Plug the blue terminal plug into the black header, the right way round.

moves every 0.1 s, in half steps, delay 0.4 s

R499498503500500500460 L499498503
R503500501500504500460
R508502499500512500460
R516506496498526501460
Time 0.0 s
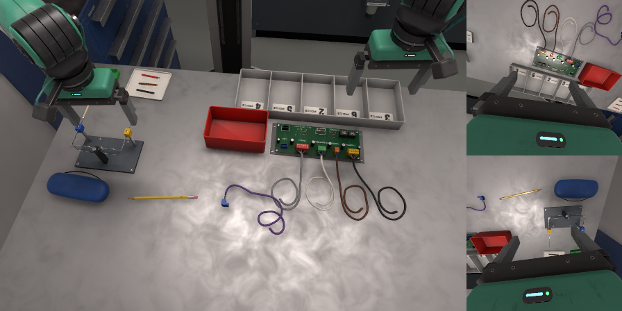C562 R430636344499600500400499501110e366593411 L569627353500600501400500502110e626584425

R525512492498542501463
R537516489497556499500
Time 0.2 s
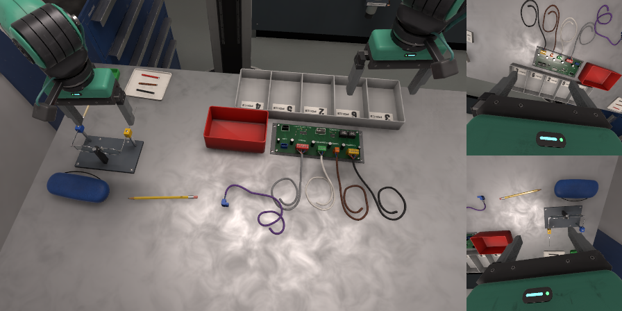C562 R430636344499600500400499502076e366593411 L569627353500600501400500502110e626584425

R544518486497568499500
R548520485496574500500
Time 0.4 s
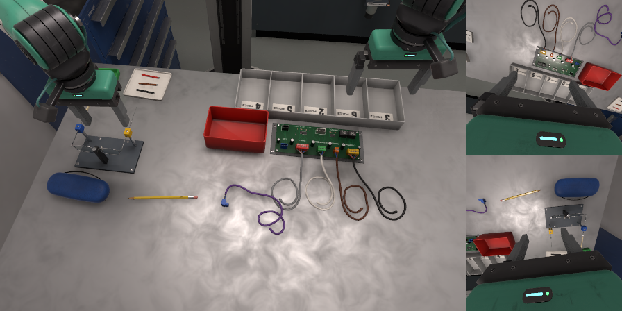C562 R432637343499600500401499510047e368593410 L569627353500600501400500502110e626584425

R550520484496576500500
R550520484495576498500
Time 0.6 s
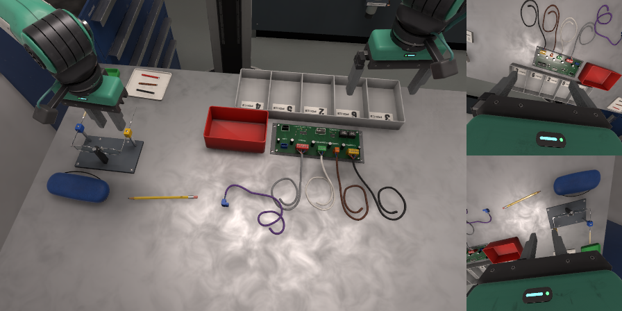C562 R435639342499600499405499530032e370593408 L569627353500600501400500502110e626584425

R548520485495574498500
R546522485497574497500e543502478
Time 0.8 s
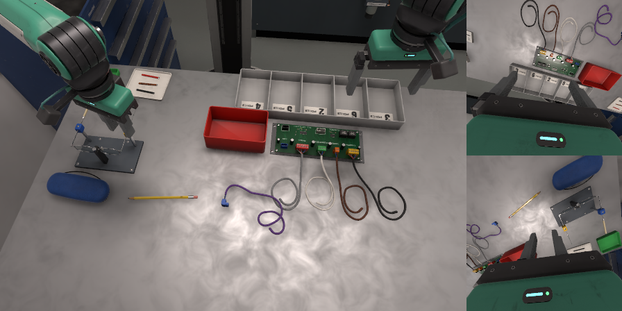C562 R440641340499600498416500554032e374594405 L569627353500600501400500502110e626584425

R548522486496576495500
R548520485496576495500
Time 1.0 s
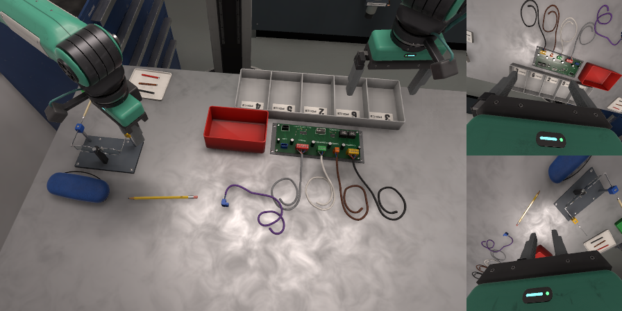C562 R446644338498600497434501575032e378594403 L569628353500600501400500502110e626584425

R548520485496576495500
R548520485494576496500
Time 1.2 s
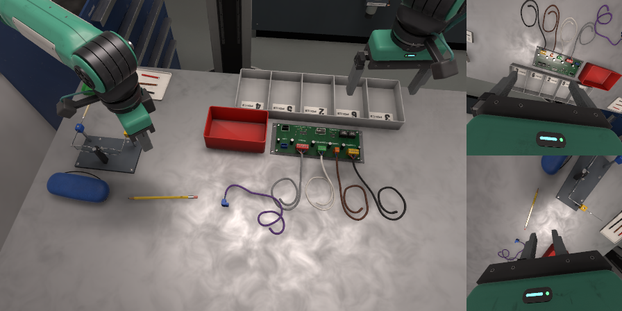C562 R451646336498600496457503590032e382594401 L569627353500600501400500502110e626584425

R548520485494576496500
R548520485495576493500
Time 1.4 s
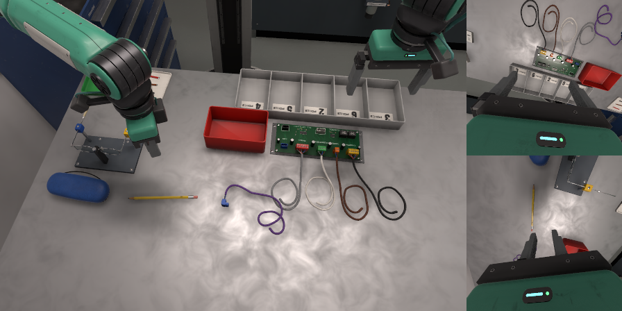C562 R456649334498600495484505599032e387595398 L569627353500600501400500502110e626584425

R548520485495576493500
R548524485495574493500
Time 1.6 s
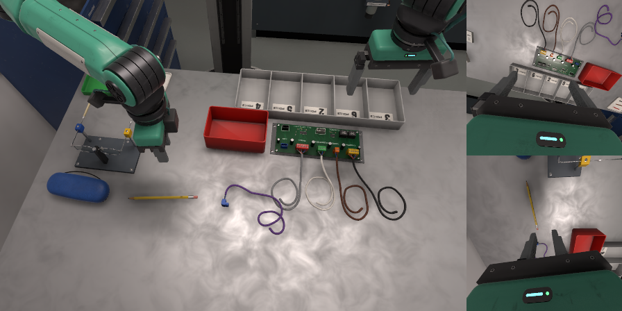C562 R461651332498600494512506599032e391596396 L569628353500600501400500502110e626584425

R545528483495574493500
R543538484495576493500 L499498503
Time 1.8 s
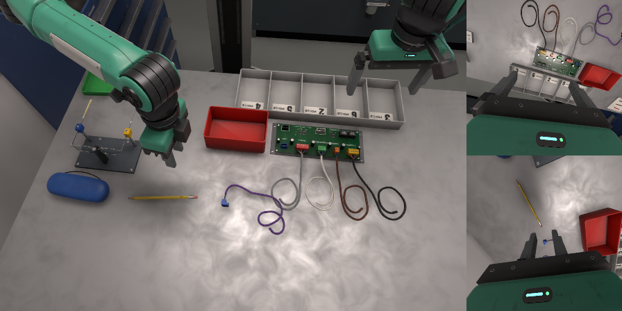C562 R466653330498600492539508592032e396597395 L569628353500600501400500502110e626584425

R542548487495576493500
R540556488494574492500
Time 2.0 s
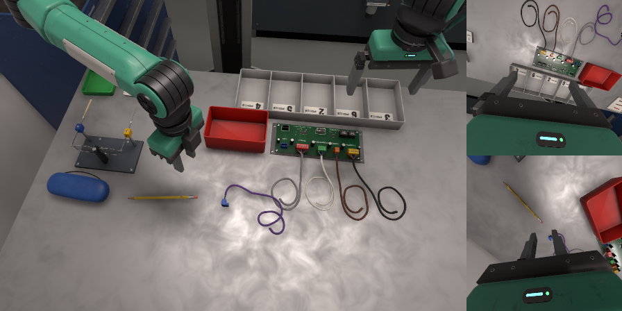C562 R472656328498600491563508578032e401598393 L569628353500600501400500502110e626584425

R540560486494574492500
R536558487494570492500
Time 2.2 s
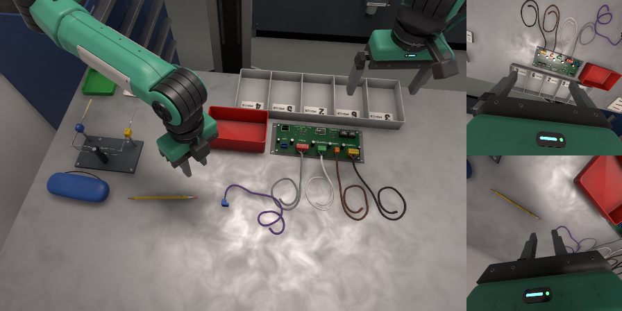C562 R477660326498600490582507557032e406600392 L570628353500600501400500502110e626584425

R531550491495560493500
R524538495496546495500
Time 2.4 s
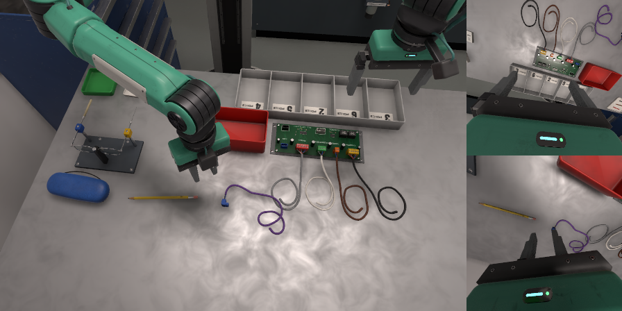C562 R481666324498599489594506533032e411603391 L570628353500600501400500502110e626584425

R516526496496530495500
R506512498498516496500
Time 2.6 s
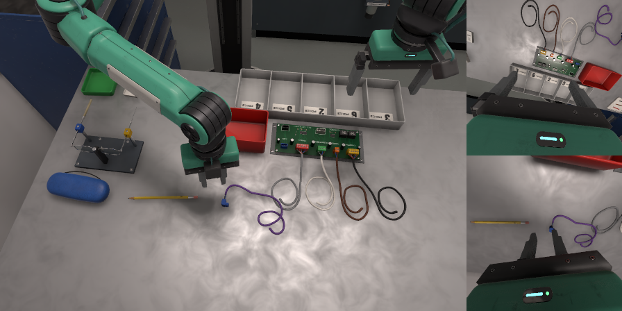C562 R485673323498599488600503507032e416607390 L570628353500600501400500502110e626584425

hold
hold
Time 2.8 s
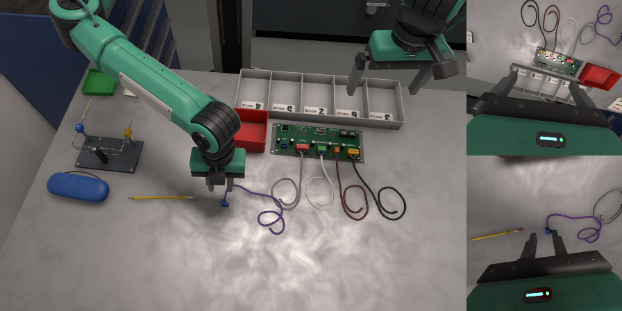C562 R488677322497599487599502489032e420610389 L570628353500600501400500502110e626584425

hold
hold
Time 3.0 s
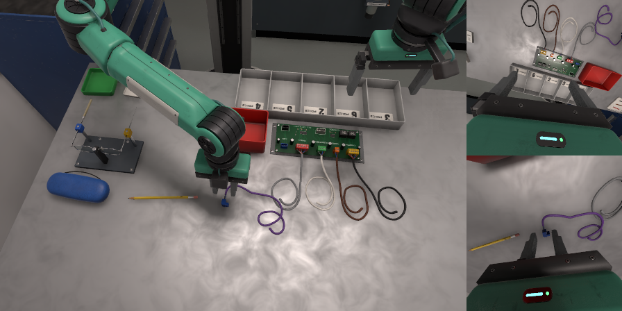C562 R489679321497599487598500482032e421611389 L570628353500600501400500502110e626584425

hold
hold
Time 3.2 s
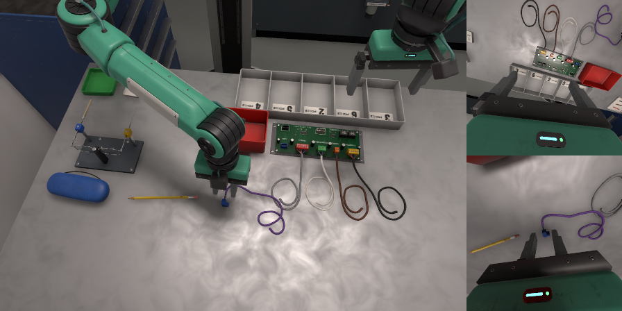C562 R489679321498599487598500482032e421611389 L570628353500600501400500502110e626584425

R496496506
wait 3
R498506501
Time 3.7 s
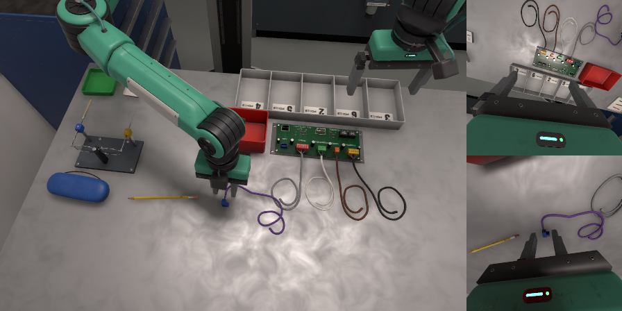C562 R489679321498599487598500482032e420611389 L570628353500600501400500502110e626584425

R496514502
R496524500
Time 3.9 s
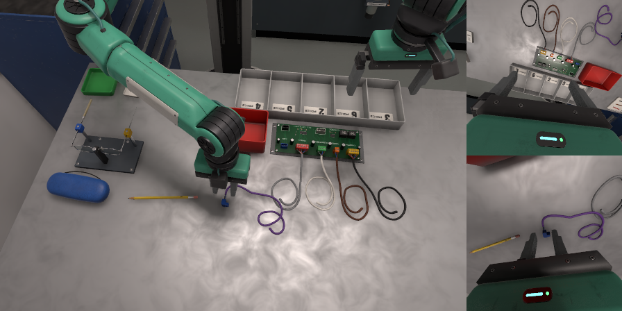C562 R489679322498599487598500482032e420611389 L570628353500600501400500502110e626584425

R496528500
R496526500500498500500
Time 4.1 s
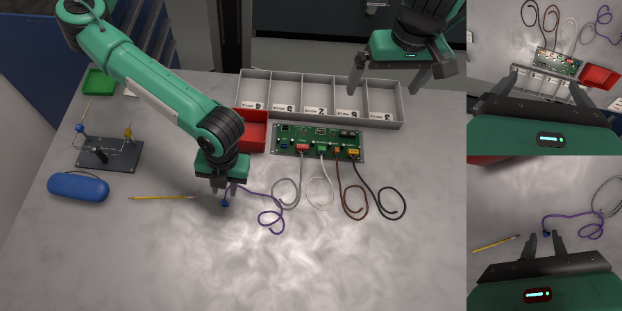C562 R489679321498599487598500482032e420611389 L570628353500600501400500502110e626584425

R497520499
R498514501
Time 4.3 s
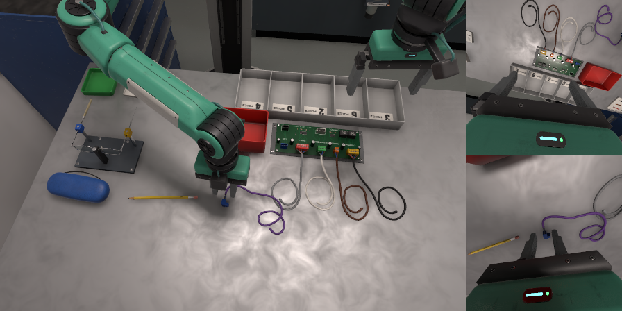C562 R489682321498599487598500482032e420612389 L570628353500600501400500502110e626584425

R498510501
hold
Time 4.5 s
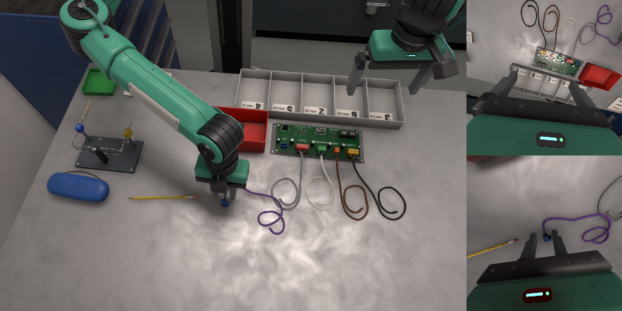C562 R489685321498599487598500483032e421614390 L570628353500600501400500502110e626584425

hold
hold
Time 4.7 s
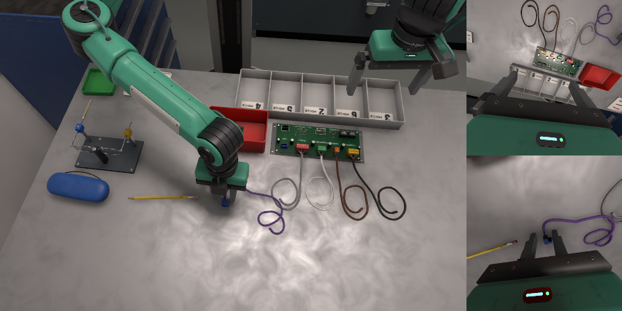C562 R489687321498599487599500483032e421615390 L570628353500600501400500502110e626584425

R497498503498500501468
hold
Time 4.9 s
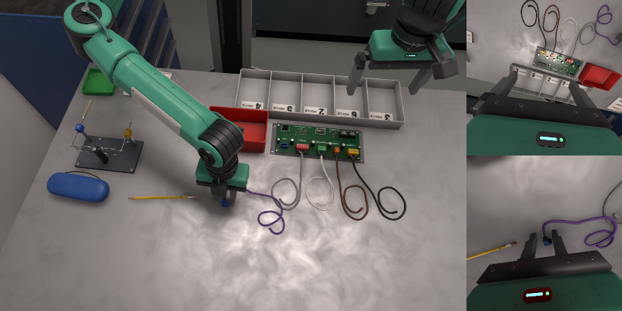C562 R489688321498599487599500483032e422616390 L570628353500600501400500502110e626584425

hold
hold
hold
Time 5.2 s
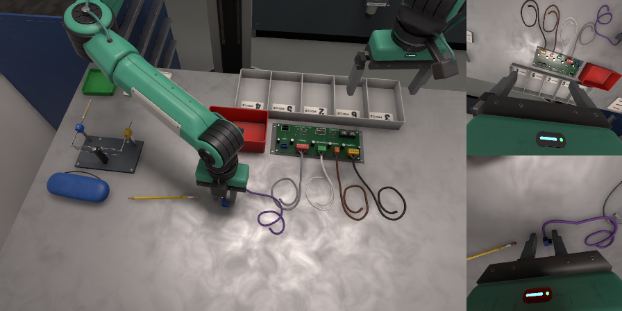C562 R489688321498599487599500483032e421615390 L570628353500600501400500502110e626584425

hold
hold
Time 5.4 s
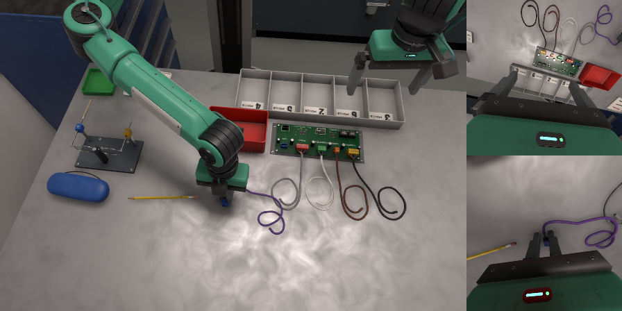C562 R488688321497599486599500483009e421615390 L570628353500600501400500502110e626584425

hold
R499486503
R499472503 L496498502500500500460
R501454502498492496500 L491498499500502500460
R502444504496482495500 L483498496503506501460
R504436505491468495500 L471498488504512505460
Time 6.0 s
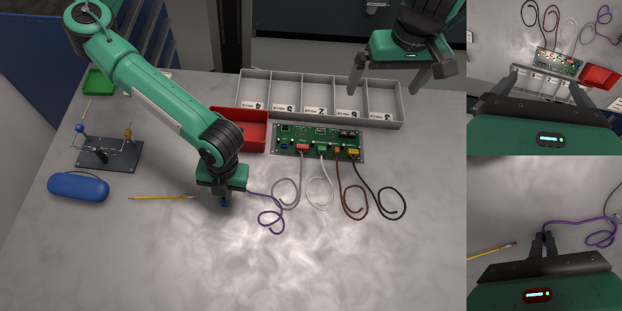C562 R488688321497599486599500483009e421615390 L570628353500600501400500502110e626584425

R508436503487456495500e473466503 L459500480507516506470e482504482
R510438504484448493500 L451500477508520508500
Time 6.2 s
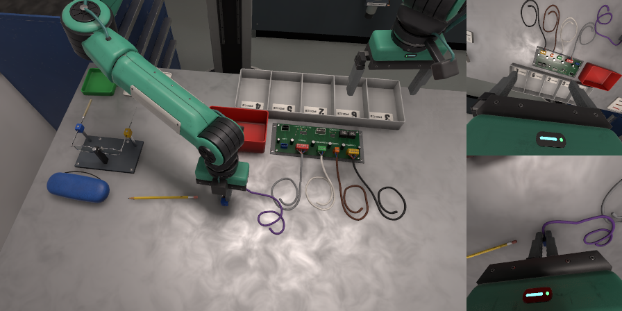C562 R489684321498599486599500483009e420613390 L569628353500600501400500502091e625584425

R511442506482444494500 L447500472509522507500
R511450506479444496500 L445502473508522510500
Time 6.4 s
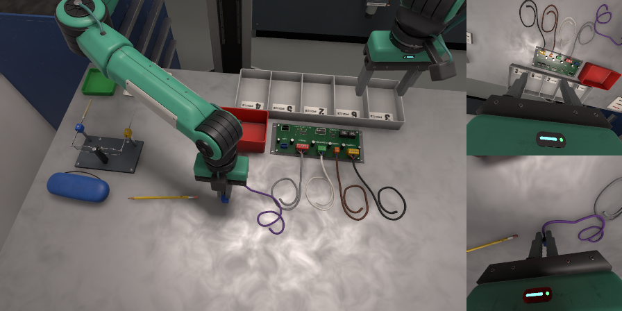C562 R489678321501599484600498492009e417610390 L568628352499600502400499505052e623584423

R513456505477444497500 L445502473508522510500
R514464507476444499500 L446502475506522510500
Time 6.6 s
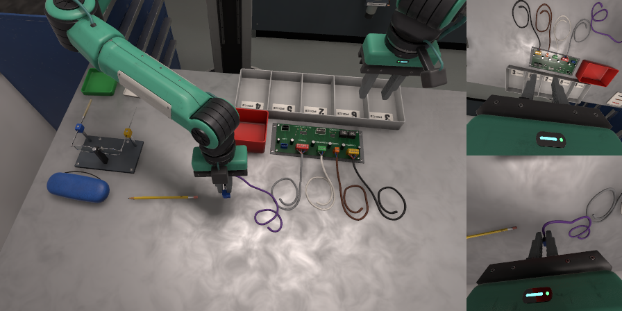C562 R490671321506598479599496510009e413606390 L563628349496600505401496511032e620584419

R514474507474444500500 L445500473506522510500
R514482507470444501500 L445500473506520510500
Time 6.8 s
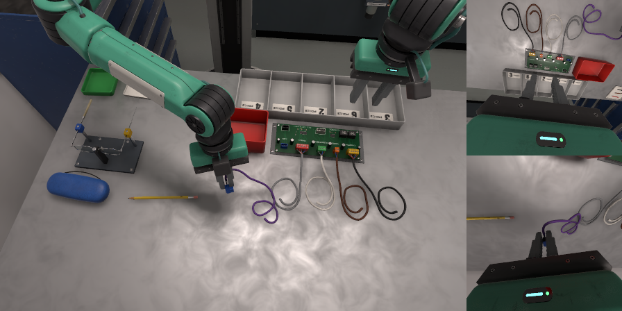C562 R492666321512596475595496531009e409604391 L558628346494599509402493519032e615585414

R515484509468446502500 L445500473506520510500e440506460
R516482508467448505500 L446500475505522513500e438504461
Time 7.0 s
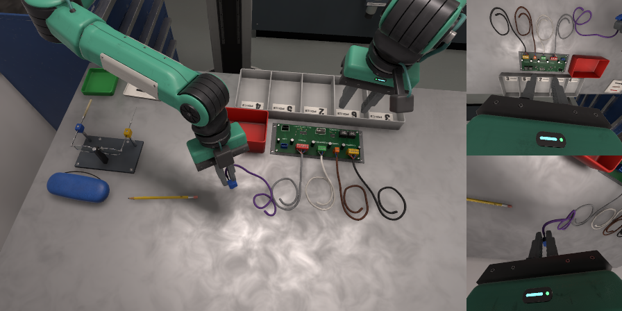C562 R493661322519593470587499550009e405603392 L552629343491599513404488527032e610586410

R515482509466450506500 L446502475505522513500
R516482508464450506500 L445502473505522513500
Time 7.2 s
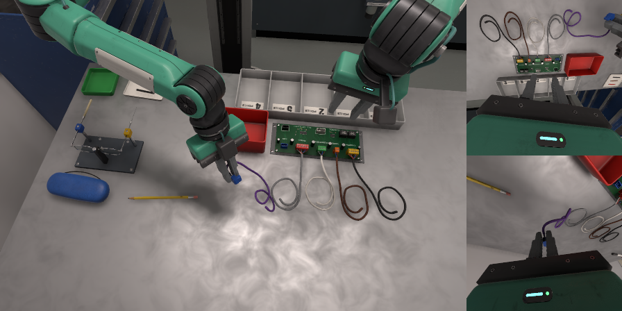C562 R495659322525590465575505567009e402603392 L547629340488598516407483534032e604587405

R514482507462452507500 L447500472505520513500
R514482507461452510500 L448502474505520513500
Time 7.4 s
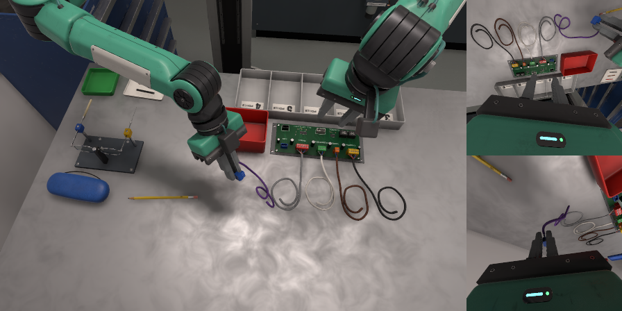C562 R497658323531586460560515579009e399603393 L541629337486597520411479540032e598587402

R515482509459454511500 L448500474504520514500
R515482509457456511500e485494506 L447504476504520514500
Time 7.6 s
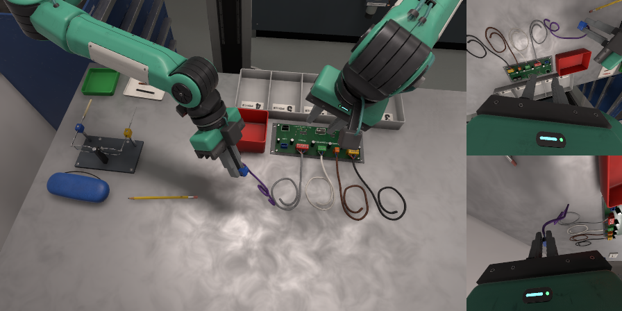C562 R499656324537582456544527586009e397603394 L535629333483596523416473547032e592588398

R515482509455460512500 L451506481504520514500e418514475
R515480509454462515500 L458516492504520514500
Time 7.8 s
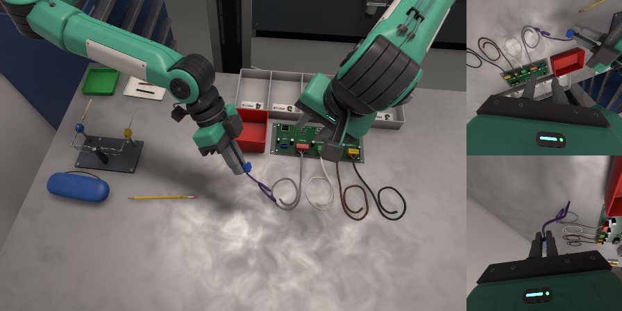C562 R500654324543576452527540587009e394604395 L530630330480594527421468552032e585590395

R515480509454462515500 L467524503502518514500
R515484511456466514500 L476536514503516512500
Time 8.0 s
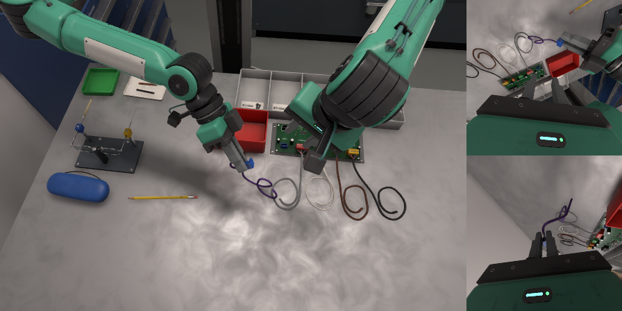C562 R502653325548571448511554583009e392603395 L524630327477593530427463557032e577592392

R515484509460472512500 L483532518503514512500
R509488507470480510500 L488526518502512510500
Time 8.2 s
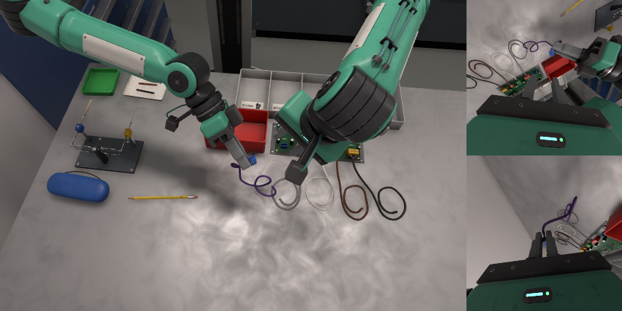C562 R504651326553564444496568574009e391601396 L519631325475591534433458562032e570593391

R504492505481488506500 L492516512500508506500
R502494504491494504500 L497508508
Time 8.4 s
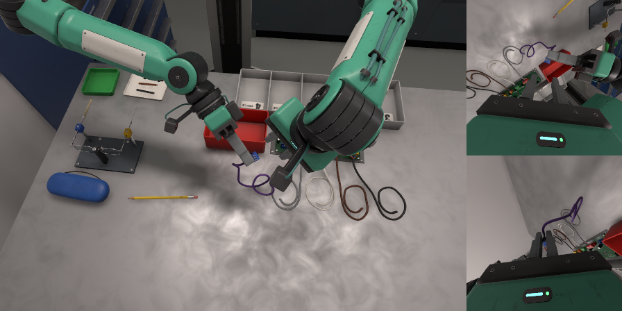C562 R505649326557557442483578560009e389602396 L516634325472589536440455566032e569596390

hold
hold
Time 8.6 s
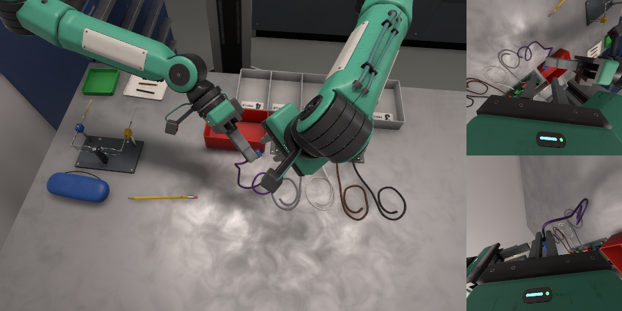C562 R507648327561552440474585546009e389603397 L514638327471587539445451568032e570599390

R502500504
hold
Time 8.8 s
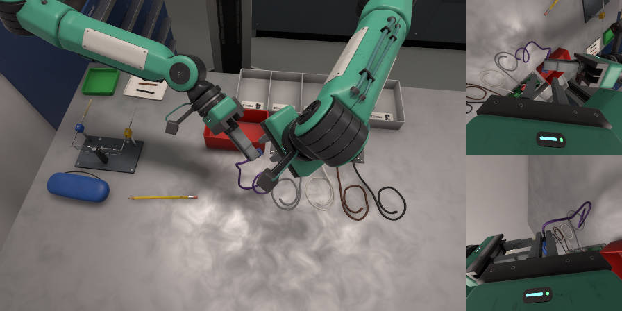C562 R507647327562549439471587540009e388603397 L514640328470587540448450569032e570600390

hold
hold
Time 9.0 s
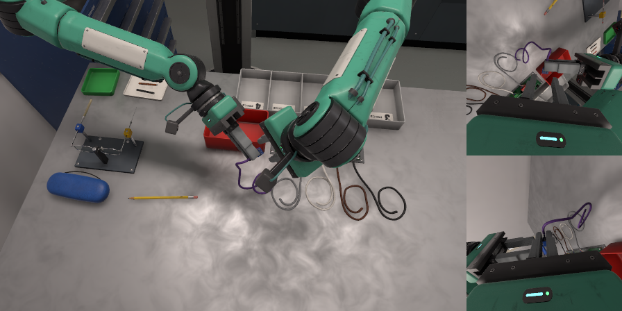C562 R507647327562550439470587540009e388603397 L514640328470587540448450569032e571600390

hold
L498496505
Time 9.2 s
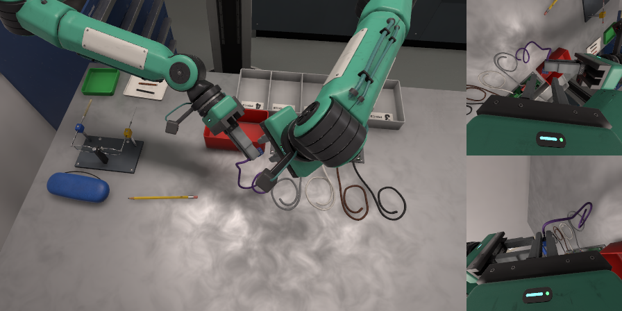C562 R507647327562550439470587540009e389603397 L514640328470587540448450569032e571600390

R501498502 L499496507
hold
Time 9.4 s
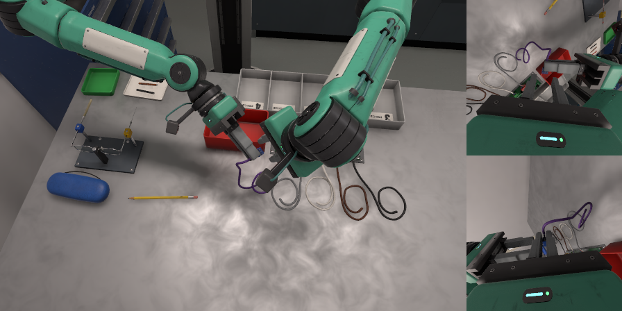C562 R507647327562550439470587540009e389603397 L514640328470587540448450569032e571600390

hold
hold
L498502505
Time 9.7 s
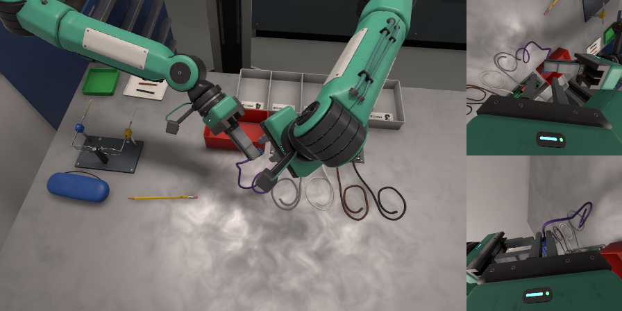C562 R507647327562550439470587540009e389603397 L513639328470587540448450569032e571599390

L496508506500498500494
L495514509502498499500
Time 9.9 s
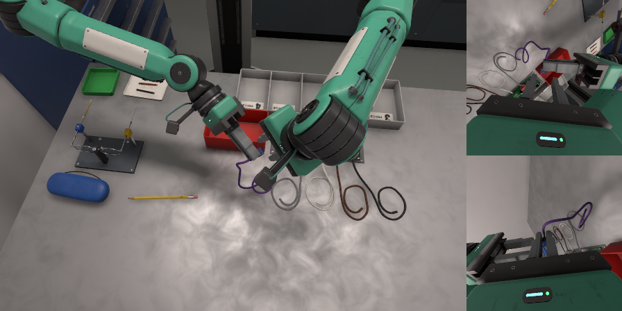C562 R507647327562550439470587540009e389603397 L514639328470587540448450569032e571599390

L492518512
L490520513
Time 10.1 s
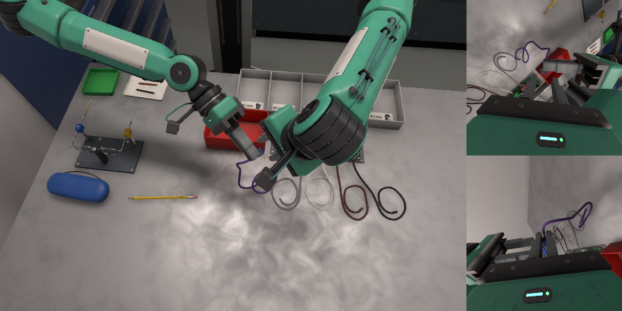C562 R507647327562550439470587540009e389603397 L513640328470587540448450569032e571600390

L492520512
L496514510
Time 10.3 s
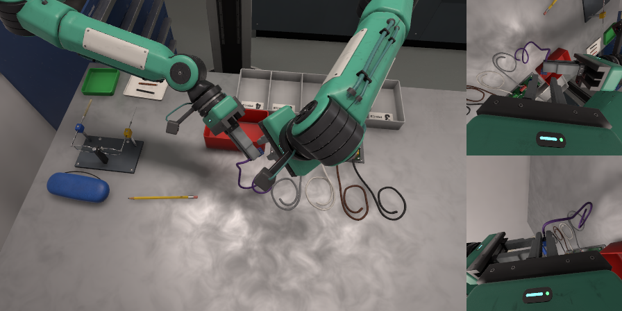C562 R507647327562550439470587540009e389603397 L513641329470587540447450568026e572601390

L498508510e498500501
L498502505
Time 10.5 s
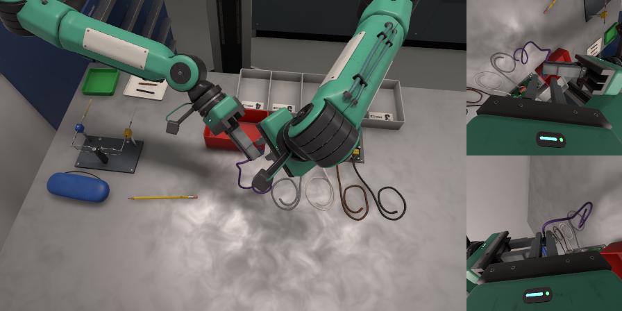C562 R507647327562550439470587540009e389603397 L512644330470587540447450568026e572602390

hold
hold
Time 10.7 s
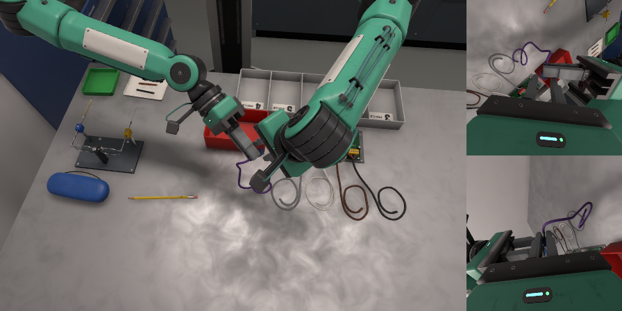C562 R507647327562550439470587540009e389603397 L511646331470587540447450568026e573603390

L500498504500500500474
hold
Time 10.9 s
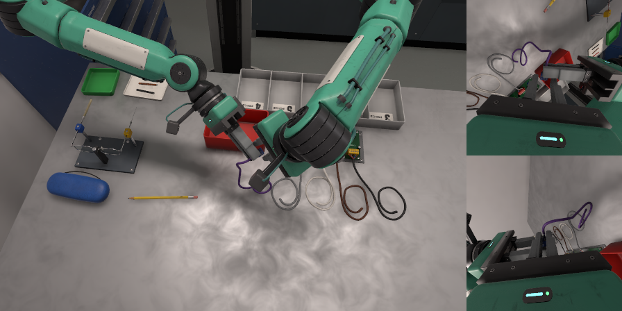C562 R507647327562550439470587540009e389603397 L511646331470587540447450568026e573602390

hold
hold
